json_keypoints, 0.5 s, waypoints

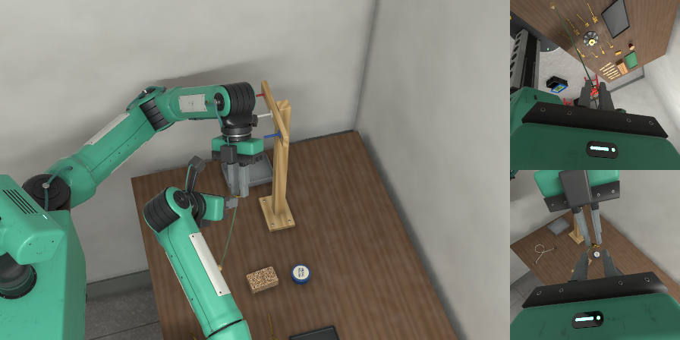R 477 176 502, 57 50 -65, 81 -49 33, 27. L 512 219 477, -2 -59 -81, 78 -51 35, 15. Camera 428 -713 1745, 8 61 -79, 99 -12 0
{"right": {"points": [408.5, 115.6, 580.3, 458.2, 187.5, 494.7, 496.0, 164.3, 510.1]}, "left": {"points": [514.6, 289.6, 574.2, 525.3, 210.1, 483.2, 498.1, 227.9, 471.1]}}

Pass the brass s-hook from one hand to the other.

{"right": {"points": [425.6, 132.6, 564.1, 479.5, 203.2, 480.4, 514.5, 180.4, 495.6]}, "left": {"points": [514.8, 289.8, 574.1, 522.6, 212.1, 481.9, 501.0, 226.2, 472.3]}}
